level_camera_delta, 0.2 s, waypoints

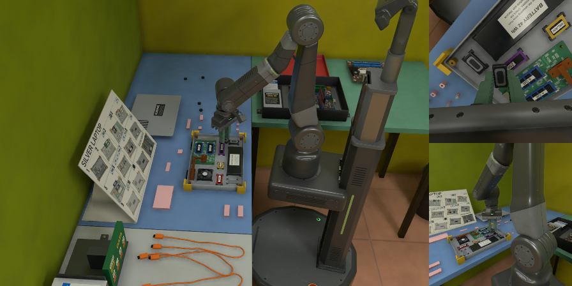R 43 1090 1317, 0 100 1, -66 0 -75, 20. Base. Camera 1151, 0 65 76, 100 0 0

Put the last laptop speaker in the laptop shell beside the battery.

R508500444499479500480 B500500500
